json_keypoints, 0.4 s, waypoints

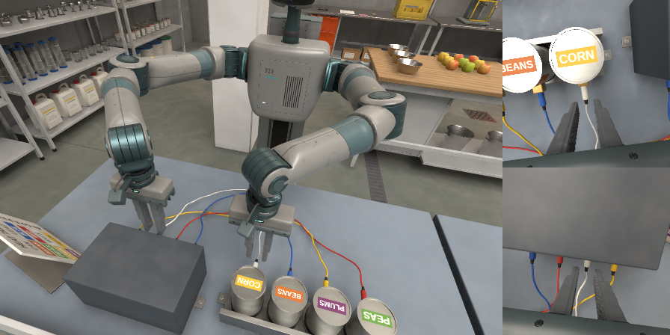R 753 -223 97, 1 0 -100, -1 -100 0, 26. L 756 50 97, 0 0 -100, -2 -100 0, 26. Base. Camera 1096 87 649, -75 -15 -64, -23 97 5
{"right": {"points": [751.8, -223.7, 216.6, 752.7, -200.1, 96.7, 752.3, -246.5, 96.5]}, "left": {"points": [756.3, 49.1, 216.8, 755.6, 26.4, 96.7, 756.3, 72.8, 96.9]}, "base": [0.0, 0.0, 0.000]}

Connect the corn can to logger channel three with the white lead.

{"right": {"points": [709.5, -223.0, 288.6, 710.1, -199.4, 168.7, 709.7, -245.7, 168.5]}, "left": {"points": [714.4, 49.6, 288.8, 713.6, 26.9, 168.8, 714.3, 73.3, 168.9]}, "base": [-0.1, 0.0, 0.000]}
